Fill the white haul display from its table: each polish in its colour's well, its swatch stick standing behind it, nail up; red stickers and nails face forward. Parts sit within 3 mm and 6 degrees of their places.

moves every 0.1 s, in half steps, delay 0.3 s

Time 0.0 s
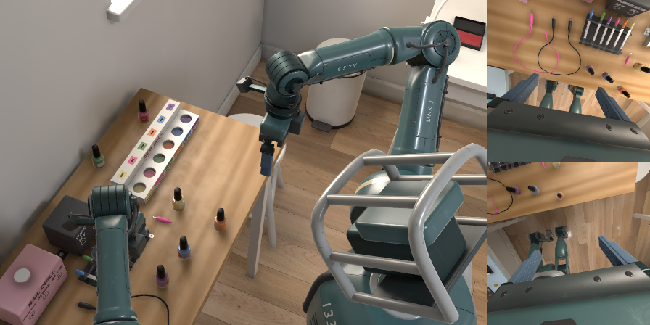C551 R528727437501600500535500594110e598674463 L454752382499600500535500594110e472706310

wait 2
R499500496496504501500
R498500491490508503500
R498500486485514507500e515508503
R496500480478520511500e523508502
R492496472471526512500e528514505
R487490466463530512500e529520507
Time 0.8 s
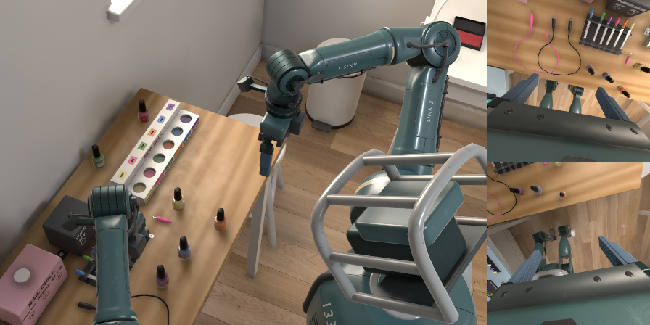C551 R527727436499600495539505592110e598675464 L454752382499600500535500594110e472706310

R483484462455536515500e533526509
R481474459446542514500e536532512
R477462457439546512500e537536513
R471450459431548511500e537542513
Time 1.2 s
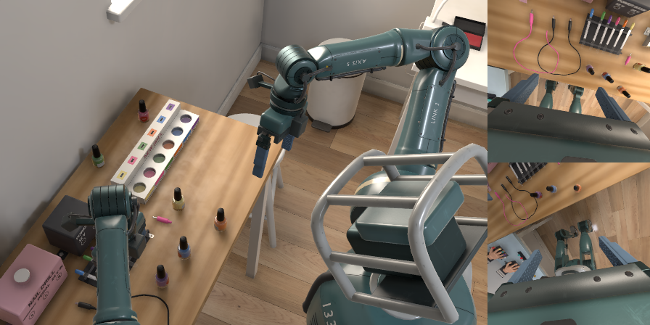C551 R525726429487595473555529578110e604678464 L454752382499600500535500594110e472706310

R466438463423552508500e537548516
R464424473414552504500e533556517
R463412484405550499500e528560518
R462404501396548491500e522566520
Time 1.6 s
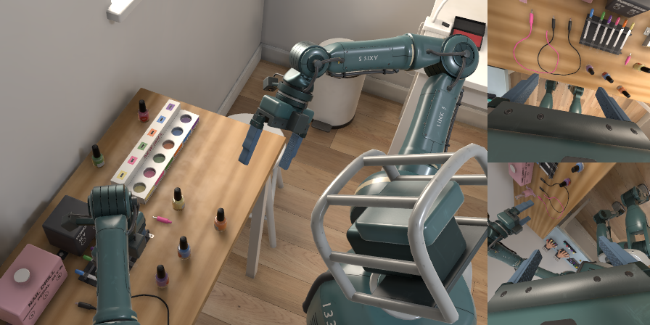C551 R520717420463572441572562532110e612685467 L454752382499600500535500594110e472706310

R461404519389544483500e512568521
R461410535384538477500
R459420548378532470500
R454440560371526462500e484570521
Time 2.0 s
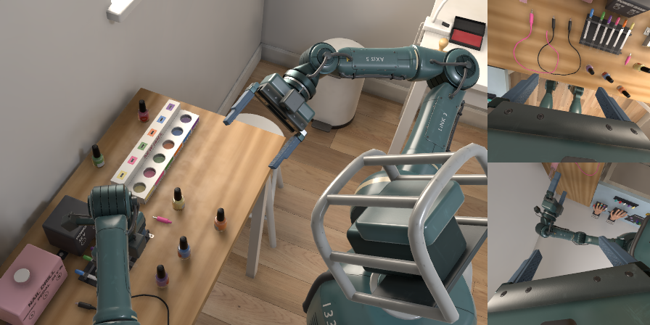C551 R511697418438523425572554457110e618698471 L454751382499600500535500594110e472706310

R444466568370518455500e471570524
R437494568374514449500e461560522
R430526566381512443500e457548518
R429554562390512441500e456542516
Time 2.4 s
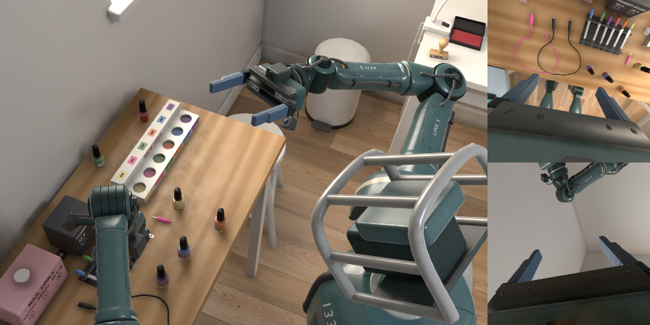C551 R502682429421477443561475425110e617712475 L454751382499600500535500594110e472706310

R433574557399514439500e453532513 Le502498499
R439592549408518437500e455522515
R451604541416522435500e457512510
R464616535423524434500e458512506
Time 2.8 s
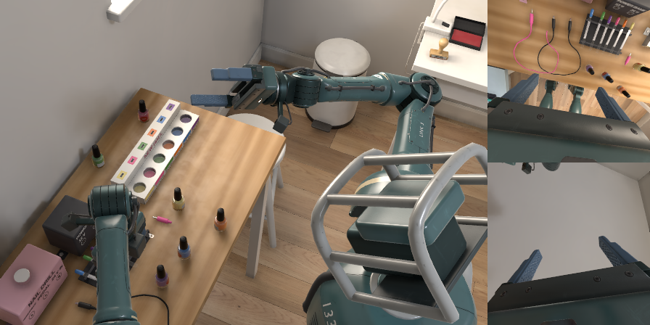C551 R487690443406478474529407476110e609723479 L454751382499600500535500594110e472706310

R481620527432526435500e464510507
R494622518440528435500e465506506
R509616508447530434500e459504504
R524608501453530435500e464502504
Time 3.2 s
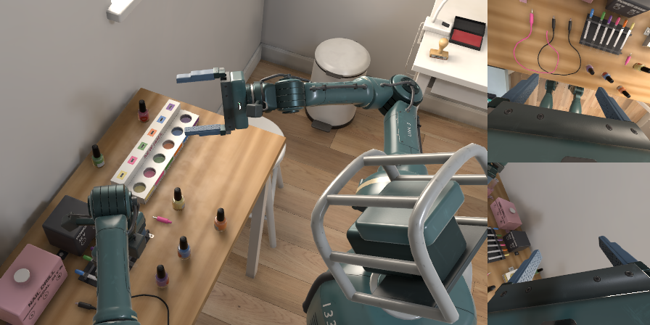C551 R478713451402516493483408535110e599727481 L454751382499600500535501594110e472706310

R536600496460528437500e469500503
R545588491468526440500e470498502
R551576486474526441500e467498501
R557564486479526444500e469496500
